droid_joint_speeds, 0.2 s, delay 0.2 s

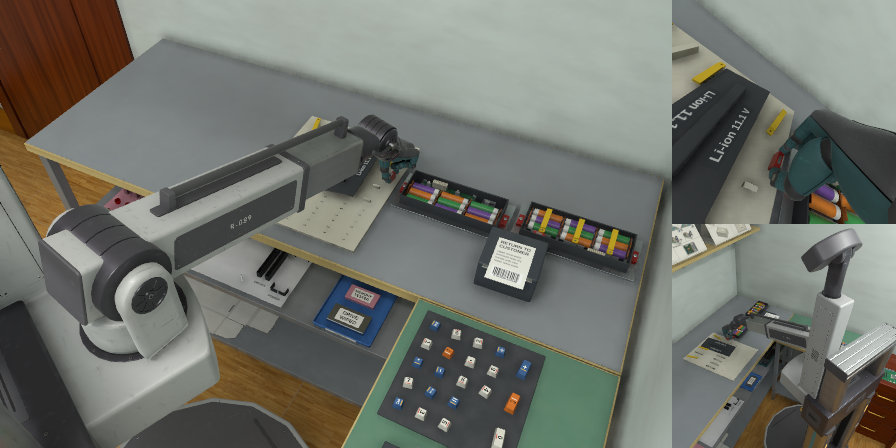R joints -13 75 149 6 -39 -9, 742 183 29, -1 0 -100, 95 31 -1, 5, tips 15 28 122, 16 65 123, 6 32 75, -8 29 68, -17 31 59. Torso joints 692. Base. Camera -8 -618 1030, 40 55 -73, 80 -60 -2

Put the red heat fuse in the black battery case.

[0.00, 0.06, -0.006, 0.00, -0.06, 0.00, 1.00, 0.000, 0.000, 0.000, 0.000, 0.000, 0.000, 0.000, 0.000, -0.007, 0.000, 0.000, -0.008, 0.000, 0.000, 0.000, 0.000, 0.000, 0.000, 0.00]
